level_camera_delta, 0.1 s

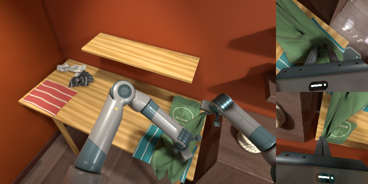R 415 803 578, 15 88 44, -95 0 32, 2. L 261 954 383, 19 98 7, 36 0 -93, 40. Base. Camera 983, 1 74 67, 100 -2 0

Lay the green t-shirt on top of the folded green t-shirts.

R500500500500500500498 L500500499500501500490
